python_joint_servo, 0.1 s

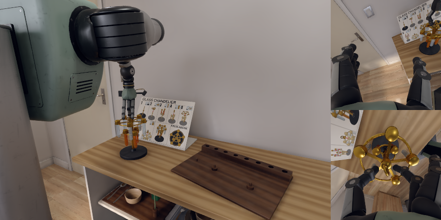R joints 100 -4 -118 64 -68 21 -38, 588 31 1042, -2 0 -100, -95 -32 2, 32, tips 0 -26 145, 23 96 134, 0 24 146, -23 98 133. L joints -31 32 66 142 -68 -4 136, 424 411 1217, 89 -24 -38, -40 -81 -43, 126, tips 0 76 145, 23 -74 147, 0 -74 147, -23 -74 147. Torso joints 880. Base. Camera -352 -468 1345, 92 29 -26, 29 -96 -3
right.servo_j([1.738, -0.075, -2.059, 1.123, -1.190, 0.375, -0.668])
right.gripper.move(0.032)
right.move_thumb(0.000, -0.026, 0.145)
right.move_index(0.023, 0.096, 0.134)
right.move_middle(0.000, 0.024, 0.146)
right.move_ring(-0.023, 0.098, 0.133)
left.servo_j([-0.549, 0.561, 1.146, 2.482, -1.193, -0.073, 2.367])
left.gripper.move(0.126)
left.move_thumb(0.000, 0.076, 0.145)
left.move_index(0.023, -0.074, 0.147)
left.move_middle(0.000, -0.074, 0.147)
left.move_ring(-0.023, -0.074, 0.147)
torso.move(0.880)
base.move(0.000, 0.000, 0.000)

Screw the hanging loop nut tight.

right.servo_j([1.742, -0.079, -2.064, 1.124, -1.185, 0.382, -0.696])
right.gripper.move(0.041)
right.move_thumb(0.000, -0.030, 0.145)
right.move_index(0.023, 0.102, 0.130)
right.move_middle(0.000, 0.028, 0.146)
right.move_ring(-0.023, 0.103, 0.129)
